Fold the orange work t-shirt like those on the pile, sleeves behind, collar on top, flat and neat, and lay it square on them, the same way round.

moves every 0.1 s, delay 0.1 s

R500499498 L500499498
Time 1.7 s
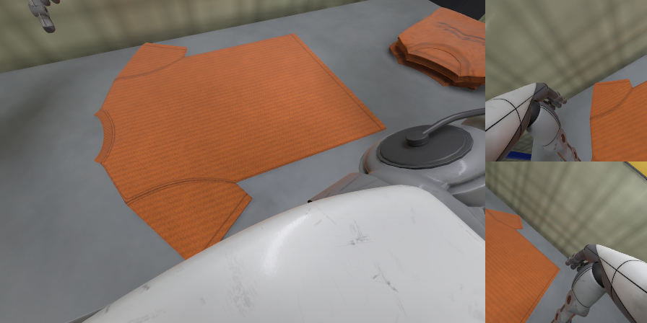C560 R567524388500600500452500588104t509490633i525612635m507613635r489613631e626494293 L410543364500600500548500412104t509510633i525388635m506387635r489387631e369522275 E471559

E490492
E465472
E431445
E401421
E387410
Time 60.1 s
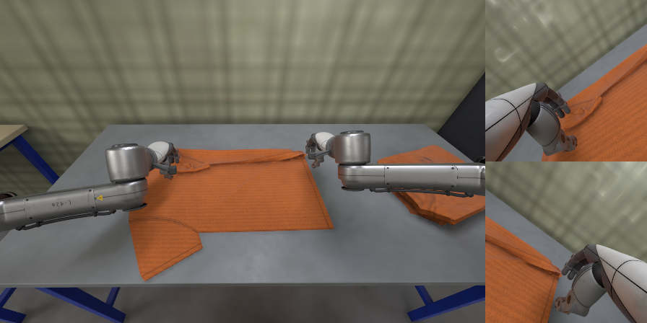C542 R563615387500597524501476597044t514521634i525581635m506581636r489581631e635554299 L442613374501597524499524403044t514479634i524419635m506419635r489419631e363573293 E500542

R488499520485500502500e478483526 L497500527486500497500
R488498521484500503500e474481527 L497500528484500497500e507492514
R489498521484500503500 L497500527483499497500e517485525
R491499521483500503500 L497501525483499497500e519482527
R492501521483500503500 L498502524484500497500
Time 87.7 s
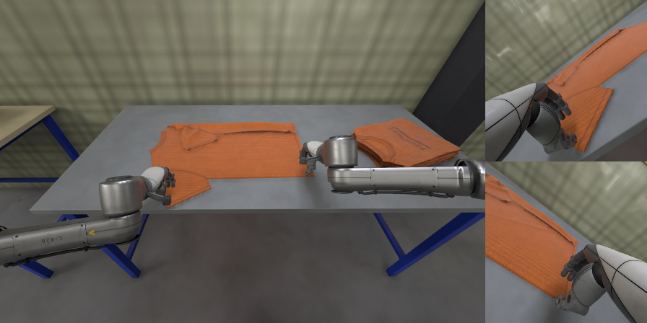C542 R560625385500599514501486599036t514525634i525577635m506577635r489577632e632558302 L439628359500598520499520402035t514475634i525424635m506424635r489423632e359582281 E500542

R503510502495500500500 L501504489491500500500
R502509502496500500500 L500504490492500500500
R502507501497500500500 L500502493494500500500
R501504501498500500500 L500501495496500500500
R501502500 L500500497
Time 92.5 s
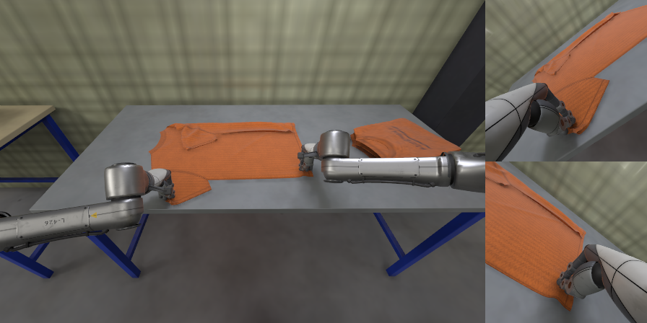C542 R562633392500600503501497600000t519552632i527555636m505546631r489551632e627558307 L438631358500600503499503400000t519447632i527445636m505458631r489449632e360578286 E500542

R500487504t503528485 L500471511t503473484i492523489
R500488505498500500500t503528484 L500471513498500500500t503473485
R501490504t499493502i498499499m501509504r500504500 L500473514t499507502i497502499m501487505r500496500
R500491505499500500500 L500473516499500501500
R500492505499500500500t499500500i497494498m501506503 L500474517499500501500i497502499e506482515
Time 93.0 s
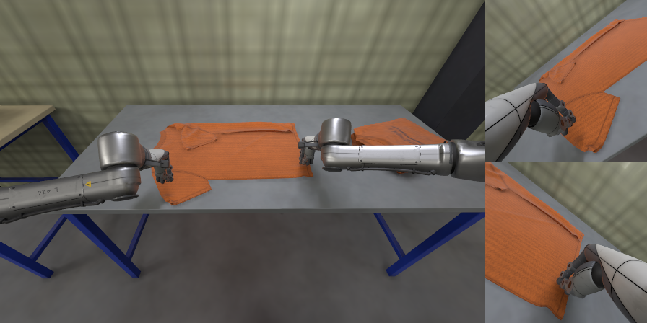C542 R562627394500600499501501600000t519552633i527557636m505547631r489552632e626554309 L439616365500600499499499400000t519447632i528443637m505457631r489448632e362569292 E500542

R500492505498500500500t502508497i497491497m501502501 L501475518499500500500t501494497i498508497m501498501
R500492504t501503499i498493498m500503502 L500476519499500500500t501495498i498508497m500498501
R500493505499500500500t499496500i499497499m500504502 L500477520498500500500t500501500i499505499m500497502
R500494505499500500500 L500477521t500503500i499504499m500496502
R500494506499500500500 L500478522499500500500i499504499
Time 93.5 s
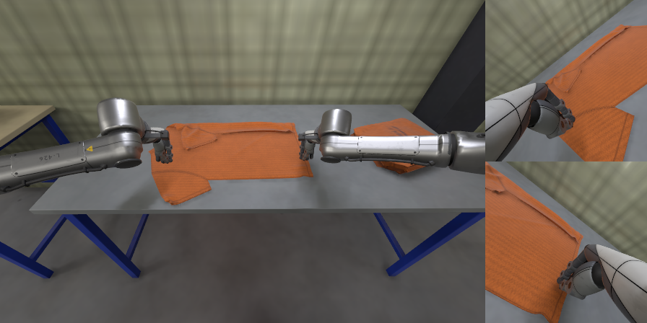C542 R562623397500600497501503600000t519550633i527558637m506550633r489555632e624551311 L439604375500600496499496400000t519449633i527442637m506450633r489445632e365561299 E500542

R500494507498500500500t500499500i499497499 L500480523499500500500i499503499
R500493508e491494509 L500481524499500500500i499503499
R500494508498500500500t500499500 L500483525499500500500
R500495508 L500484525498500500500
R500495508498500499500 L500486526
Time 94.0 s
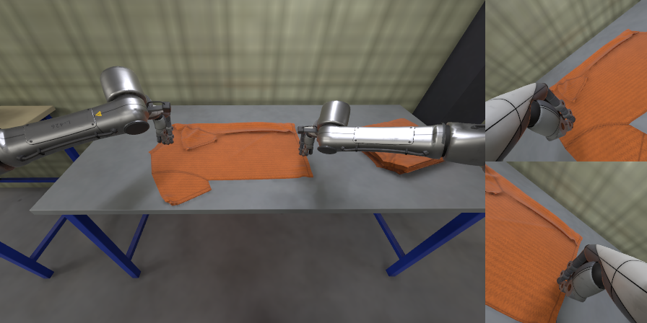C542 R562621401499600493501507600000t519549632i527557637m506550633r489555632e621549313 L439594387500600493499493400000t518451632i527443637m506450633r489445632e371556307 E500542

R500495508498500499500t500498500 L501487525499500500500t500502500i499502499
R500496507498500500500i499498499 L500489523499500500500
R500496506 L500491519
R500497505m500505502 L500494514500500500500
R500498502500500500500 L500496508m500495502
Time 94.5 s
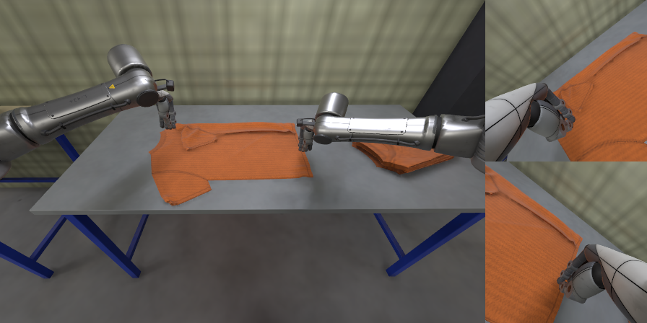C542 R562620405500599490501510599000t518549632i526557636m506550633r489555632e617548316 L439589400500599490499490401000t519451632i527442636m506450633r489445632e379553314 E500542

R500499500
Lt500502500
Rt500498500i500498500m500503502 Li500502500
Lt500502500m499497502
R500499497t499495501i500501500m500505502r500503500 L500502494t499505501i500498500m500495502r500497500
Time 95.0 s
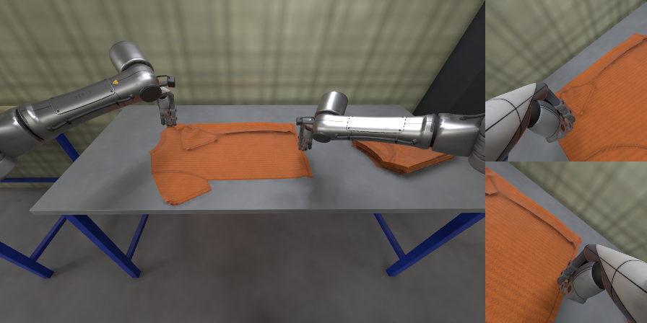C542 R562619406500599490501510599000t518548632i527558636m506553634r489555632e617548317 L439588402500599490499490401000t518452631i527443636m506447634r489445632e380553316 E500542

R500499494501500500500t497486502i501511501m500509501r500508500 L500506486501500500500t497515502i501489501m500490501r500491500
R500500490502500500500t496476501i501522501m500521501r500521501 L500511477502500500500t496524501i501478501m501480500r500479500
R500501488502500500500t496477501i502525501m500524501r500523500 L500516470502500500500t496523501i502475501m500477501r500477500
R500502487503500500500i500517499m500517500r500516499 L501519467502500500500i500483499m500484500r500484500
R500504487503500500500t499494500i498509498r500507499 L501520467502500500500t499506500i498491498e484508483
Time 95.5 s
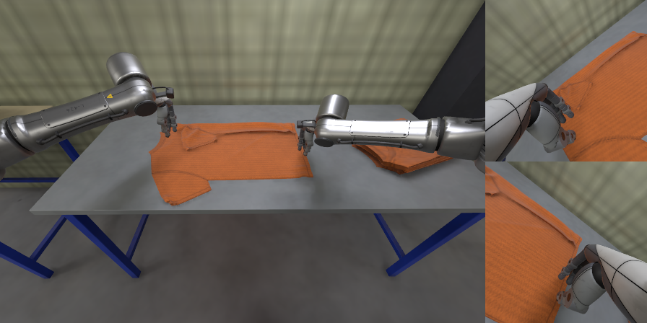C542 R562620403500600492501508600031t515526633i527574638m506573636r489573632e619548315 L439592394500600492499492400031t515474633i528426638m506427636r489427632e375556311 E500542

R500505488502500500500i498502498e505503496 L501522469502500500500t500501500i498499498e492502491
R500505489502500500500 L501523470502500500500m501500500e487514483
R500504489503500500500t500501500i499499499 L500525471503500500500e489520483
R500506488503500500500m501500500 L500527471502500500500e490517484
R500507489 L500527473502500500500t500499501i499500500e492517485
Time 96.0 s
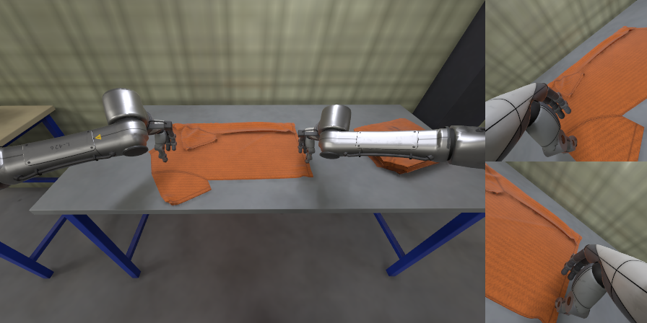C542 R562622398500600497501503600044t514520633i526581636m506580636r489580631e623549311 L439604379500600498499498400044t514480633i526419636m506420636r489420632e367562301 E500542

R501508491501500500500t500501501i500499500 L501528475i499501500e492518485
R500509491501500500500 L501530476
R500510492502500500500 L501531478501500500500t500499500
R500510493 L500530480
R500510493501500501500 L500528482501500500500
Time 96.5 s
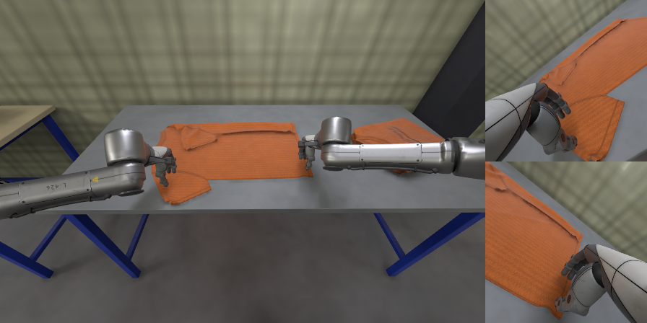C542 R562627394500600500501500600042t514522634i525580635m507580636r489580631e626553309 L439620366500600500499500400042t514479634i525420636m507420636r489420632e363571293 E500542

R500508494 L500523486
R501506496501500500500 L501518490
R501504498 L501510494
L500504497
R500499499
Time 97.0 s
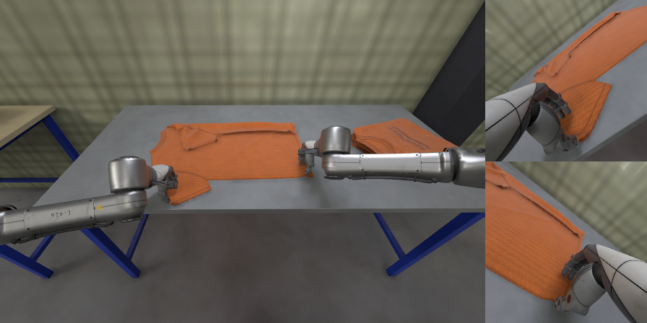C542 R562631392500600502501498600042t514522634i525580635m507580636r489580631e627556308 L439631360500600501500501400042t514478634i525420636m507420636r489420632e362578288 E500542

L500499499501500500500
hold
hold
hold
R500501500 L500501500
R500502500 L500502500
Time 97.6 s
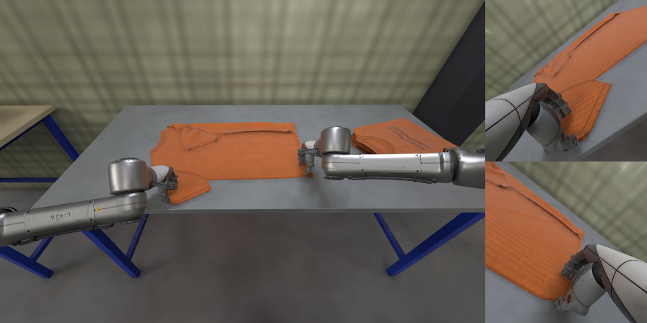C542 R562631392500600502501498600042t514522634i525580635m507580636r489580631e627557308 L439631360500600502499502400042t514478634i525420636m507420636r489420632e362578288 E500542

R499504500 L499504500
R499505500 L499505500
R500505500 L500506500
R500505500 L500505500
R500504499 L500503500
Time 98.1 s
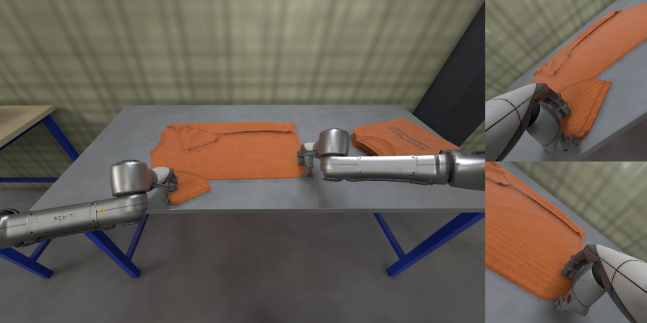C542 R562633392500600502501498600042t514522634i525580635m507580636r489580631e626558308 L439634361500600502499502400042t514478634i525420636m507420636r489420632e362580288 E500542

R500502499 L500502500
R500501499
Lm500499500
Rm500499499
hold
Rt500503500i500498500m500498500r500498500 Lt500498500i500502500m500502500r500502500
R500500501t501506500i500495500m500496501r500495500 L500500500t501495500i500506500m500505500r500505500
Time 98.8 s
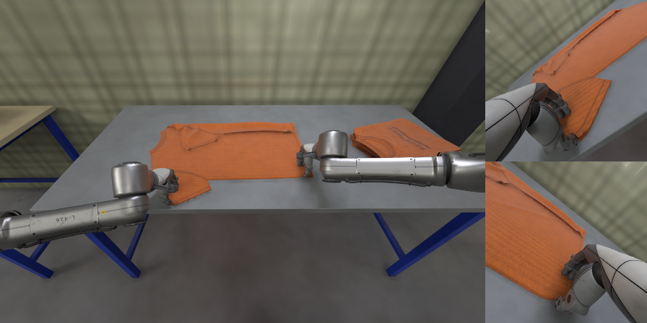C542 R561635393500600502501498600042t514522634i525580635m507579635r489580631e626559308 L439635361500600502499502400041t514478634i525421636m507421635r489420632e362581288 E500542

R500500502 L500500502r500505500
R500500502t501506500i500495500m500495500r500495500 L500500502t501495500i500506500m500505500r500505500
R500501501t501505500i500495500m500495500r500495500 L500500502t501496500i500506500m500505500r500505500
R500501501t501505500i500495500m500495500r500495500 L500500502t501496500i500506500m500505500r500505500
R500500502t501505500i500495500m500495500r500495500 L500500502t501496500i500506500m500505500r500506500
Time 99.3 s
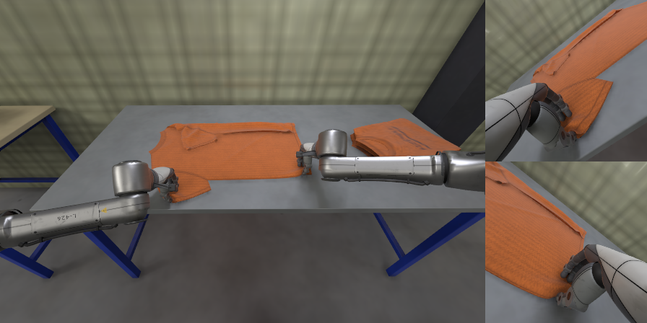C542 R561635394500600502501498600027t515529635i525573635m507573635r489573631e625559309 L439635363500600502499502400027t515472634i525429636m507428635r489428632e363581288 E500542

R500501502t501505500i500495500m500495500r500495500 L500501502t501496500i500506500m500505500r500506500
R500501502t501505500i500495500m500495500r500495500 L500501502t501496500i500506500m500505500r500506500
R500500502t501505500i500495500m500495500r500495500 L500501502t501496500i500507500m500505500r500506500
R500501502t501505500i500495500m500495500r500495500 L500501502t501496500i500507499m500505500r500506500e501497504
R500501502t501505500i500495500m500495500r500495500 L500501501t501495500i500507499m500505500r500506500
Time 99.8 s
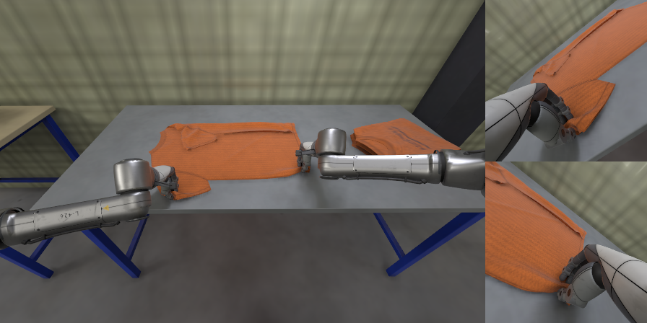C542 R561635396500600502501498600013t516536635i525565635m507565635r489565631e624559310 L439635364500600503499503400013t516466634i525437636m507436635r489437632e363581289 E500542

R500501501t501505500i500495500m500495500r500495500 L500501501t501495500i500507499m500505500r500506500
R500501501t501506500i500495500m500495500r500495500 L500500502t501495500i500505500m500505500r500506500
R500501502t501506500i500494500m500495500r500495500 L500500502t501495500i500505500m500505500r500506500
R500501502t501507500i500494500m500495500r500495500 L500501502t501494500i500505499m500505500r500506500
R501501502t501504499i500494499m500494500r500494500 L500501502t501493500i500505499m500506500
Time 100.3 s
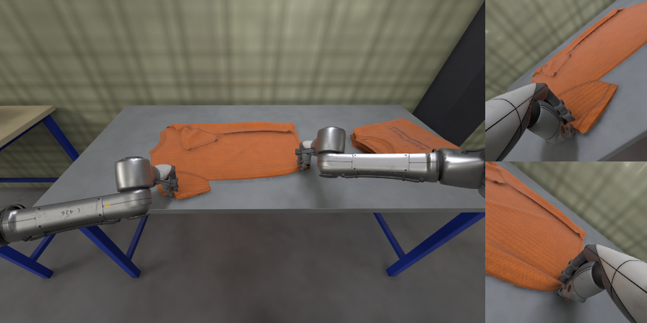C542 R561634397500600502501498600002t517540636i525558636m507559636r489558632e624559310 L439634366500600502499502400003t516462635i525445636m507442636r489446632e364580290 E500542

Ri499493498m500494499r500494500 Lt501496499i499504499m500506500
Rt501506498i499496499 Lt502487496i498506498m500503498
Rt503522493i497491496m499496497 Lt503472490i495514494m499507496
Rt505535486i496484493m499493495 Lt505460483i494520491m499510494
Rt506544480i495479490m499490494 L500501499t506458480i494521489m499512494
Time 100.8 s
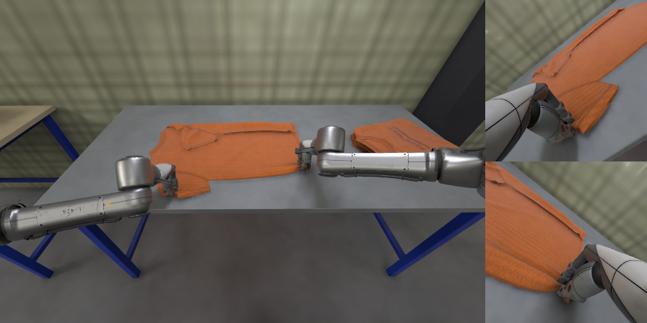C542 R561634398500600502501498600001t516539636i525556636m507556636r489552632e623559311 L439634366500600502499502400000t516462636i524447635m507445636r489449632e364580291 E500542

R500501499t506542480 Lt506458480
Rt506542480r500493496 Lt506458480
R500499500t506541480 L500497500t506459480
R500496500t506541480 L500490501499500500500t506459480
R500492501499500500500t505541480e497491504 L500482504t506459481i493521490
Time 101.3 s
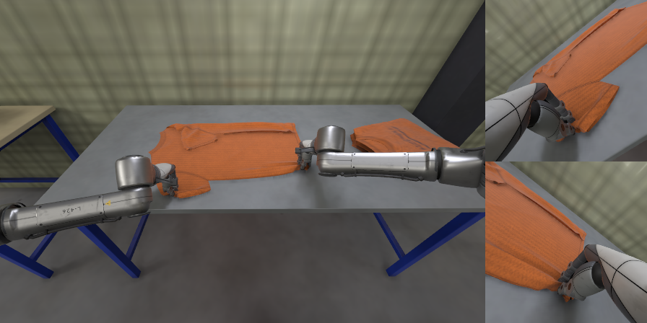C542 R561634398500600502501498600000t517542636i525557636m507557636r488548630e623559311 L439634366500600502499502400000t516461636i526447635m509446636r489449632e364579291 E500542

R500488502t505540480 L501475506t505459481
R500487503499500500500t505540480i495477489 L500472507499500500500t505459481
R500489502t505540480 L500473509t506458480
R501491503499500500500t505540480 L500474511499500500500t506458480
R501493503498500500500t505540480 L500475514498500500500t506458480
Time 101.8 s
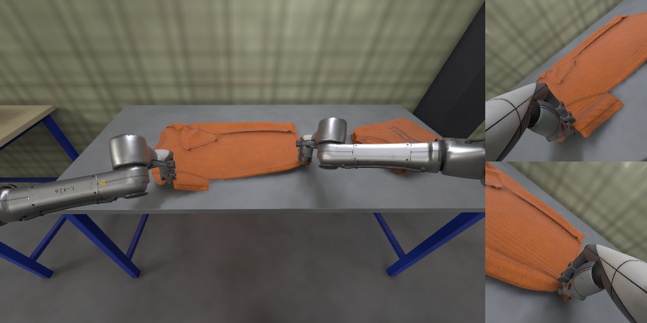C542 R561629399500600500501500600000t517542636i525556636m507558636r489547629e623555312 L439621370500600500499500400000t516461636i526447635m509445636r489449632e364572294 E500542

R500493504t505540480 L500476516t506458480
R500494504499500500500t505540480 L500478517499501500500t506458480
R501495503498500500500t505540480 L500479518499500500500t506458480m496513493
R500495503t505540480 L500479519498500500500t506458480e509486515
R500495504499500500500t505540480 L500480520t506458480
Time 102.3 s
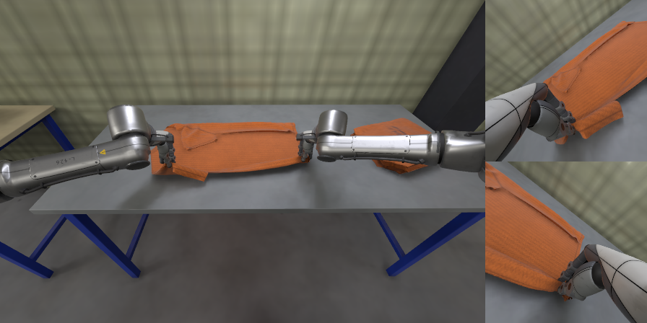C542 R562626401500600496501504600000t517542636i526556636m507558636r489546629e621552313 L439610379500600497499497400000t516461636i526447635m508445636r489449632e367566300 E500542

R501495504499500500500t505540480 L500482521499500500500t506459480
R501496505498500500500t505540480 L500483521498500500500t506459480
R500496505498500500500t505540480 L499483522t506459480
R500496506498500499500t505540480 L500485523499500500500t506459480
R501496506498500499500t505540480 L500486524498500500500t506459480
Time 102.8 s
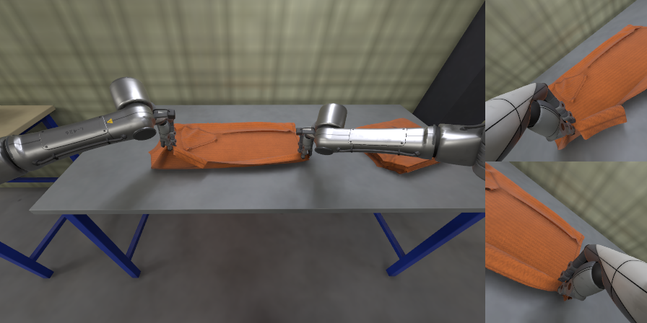C542 R562625404499600493501507600000t517542636i526556636m507558636r489546629e619551315 L439601391500600493499493400000t517461636i526447635m506447636r489449632e372560307 E500542

R500496505498500500500t505540480 L500488523t506459480
R501497505t505540480 L500489521499500501500t506459480
R501497504499500500500t505540480 L500492517t506459480
R501498503t505540480 L500493513500500500500t506459480
Rt505540480 L500496507t506459480
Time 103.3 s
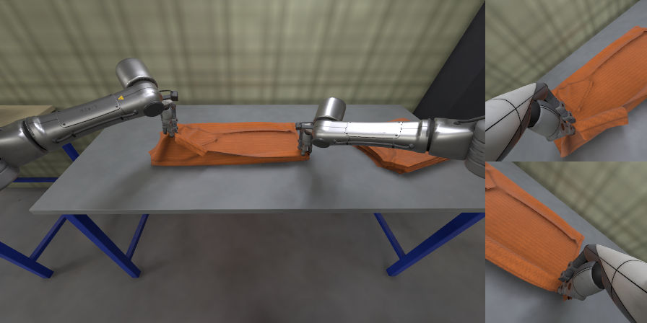C542 R562624407500600490501510599000t517542636i526556636m507558636r489546629e616550317 L439596402500599490499490401000t517461636i526447635m506447636r489449632e379557314 E500542

R499498500500500500500t505540480 L499498502500500500500t506459480
Rt505540480 Lt506459480
Rt505540480 Lt506459480
Rt505540480 Lt506459480
Rt505540480 Lt506459480
Rt505540480 Lt506459480
Rt505540480 Lt506459480
Rt505540480 Lt506459480
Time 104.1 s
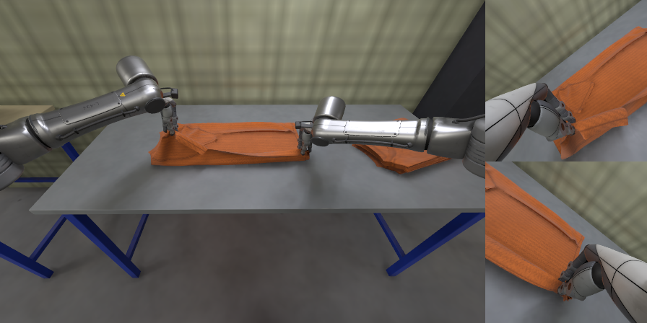C542 R562623407500599490501510599000t517542636i526556636m507558636r489546629e616549317 L439596404500599490499490401000t517461636i526447635m506447636r489449632e381557316 E500542

Rt505540480 Lt506459480
Rt505540480 Lt506459480
Rt505540480 Lt506459480
Rt505540480 Lt506459480
Rt505540480 Lt506459480
Rt505540480 Lt506459480
Rt505540480 Lt506459480
Rt505540480 Lt506459480
Rt505540480 Lt506459480
Rt505540480 Lt506459480
Rt505540480 Lt506459480
Rt505540480 Lt506459480
Rt505540480 Lt506459480
Rt505540480 Lt506459480
Rt505540480 Lt506459480
Rt505540480 Lt506459480
Rt505540480 Lt506459480
Rt505540480 Lt506459480
Rt505540480 Lt506459480
Rt505540480 Lt506459480
Rt505540480 Lt506459480
Rt505540480 Lt506459480
Rt505540480 Lt506459480
Rt505540480 Lt506459480
Rt505540480 Lt506459480
Rt505540480 Lt506459480
Rt505540480 Lt506459480
Rt505540480 Lt506459480
Rt505540480 Lt506459480
Rt505540480 Lt506459480
Rt505540480 Lt506459480
Rt505540480 Lt506459480
Rt505540480 Lt506459480
R500499498t505540480 L500499498t506459480
R500499496t505540480 L500499497t506459480 B502500500
R501499495t505540480 L500499495t506459480 B504500500
R500500494t505540480 L500499494t506459480 B505500500
R500500493t505540480 L500499493t506459480 B506500500
R500499491t505540480 L500499491t506459480 B508500500
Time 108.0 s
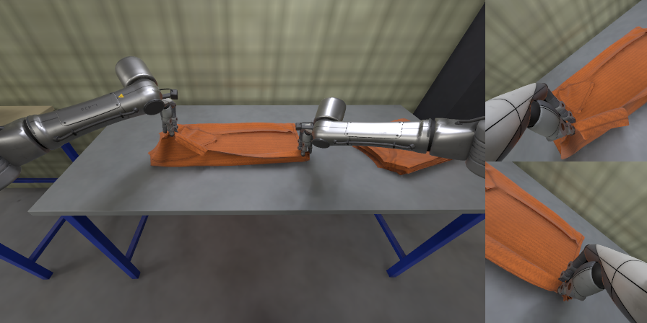C542 R562624405500599490501510599000t517542636i526556636m507558636r489546629e617549316 L439596402500599490499490401000t517461636i526447635m506447636r489449632e380557315 E500542

R501498490t505540480 L501499489t506459480 B509500500
R500500489t505540480 L500500489t506459480e497498498 B510500500
R500500487t505540480e503497498 L500499488t506459480e496497497 B511500500
R500499486t505540480 L500498486t506459480 B513500500
R501498485t505540480 L500499485t506459480 B514500500
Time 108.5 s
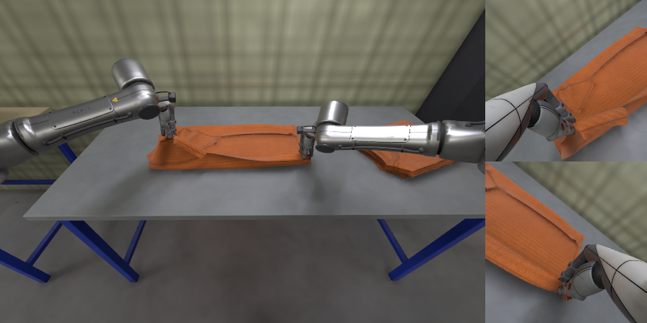C542 R562623400500600490501510600000t517542636i526556636m507558636r489546629e620549314 L439596397500599490499490401000t517461636i526447635m506447636r489449632e377556312 E500542

R500500485499500500500t505540480 L500499485t506459480 B514500500
R500500484t505540480 L500499484t506459480 B515500500
R500499483t505540480 L500499482t506459480 B516500500
R500499482t505540480 L500499482t506459480 B516500500
R500499482t505540480 L500499482t506459480 B516500500
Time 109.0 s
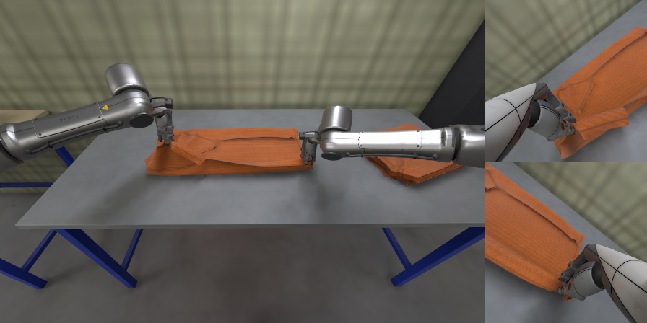C542 R562624392500599490501510599000t517542636i526556636m507558636r489546629e624548310 L439596389500600490499490401000t517461636i526447635m506447636r489449632e373556308 E500542

R500499482t505540480 L500499482t506459480 B517500500
R500499482t505540480 L500499482t506459480 B518500500
R501500482t505540480 L500500482t506459480 B518500500
R500500481t505540480 L501499482t506459480 B517500500
R500499481t505540480 L500498481t506459480 B517500500
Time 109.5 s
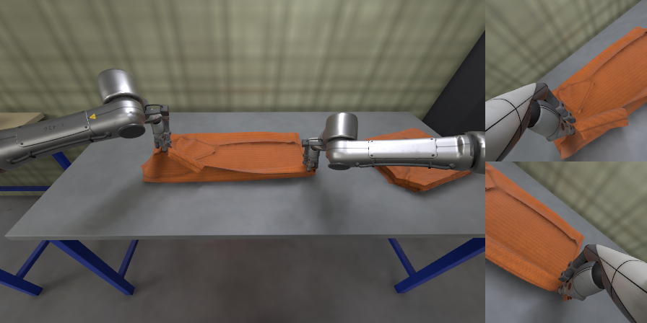C542 R562624383500599490501510599000t517542636i526556636m507558636r489546629e628548306 L439596380500599490499490401000t517461636i526447635m506447636r489449632e369556303 E500542

R500498481t505540480 L500499481t506459480 B517500500
R500499482t505540480e505497495 L500500482t506459480 B517500500
R500500483t505540480e505497495 L500500483t506459480 B516500500
R500499484t505540480e503498496 L500499484t506459480e496496495 B516500500
R500500484t505540480 L500499484t506459480 B515500500
